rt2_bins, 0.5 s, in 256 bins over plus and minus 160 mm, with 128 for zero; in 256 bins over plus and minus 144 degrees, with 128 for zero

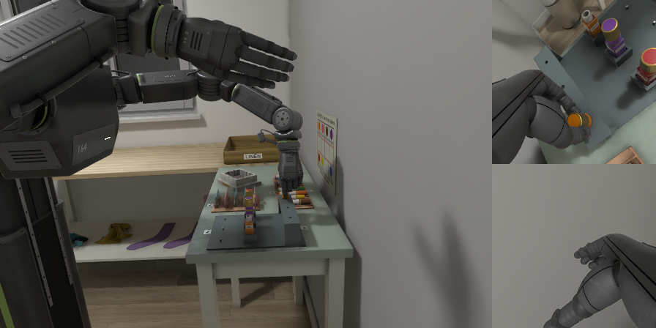R 522 -241 435, 72 66 -20, 60 -74 -29, 81, tips 13 -10 103, 18 89 104, 3 90 105, -11 90 102, -24 88 86. L 578 129 83, 0 35 -94, 2 94 35, 9, tips 13 -23 105, 13 -53 106, 6 -37 55, -8 -34 49, -18 -34 45. Base. Camera 508 -695 398, -4 96 -27, 100 3 -6

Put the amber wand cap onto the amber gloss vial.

0 128 128 128 128 128 128 0 128 128 128 128 128 128 128 128 128 128 128 128 128 128 128 119 116 181 128 127 151 255 128 128 128 128 128 128 128 127 127 128 127 128 128 128 128 128 128 128
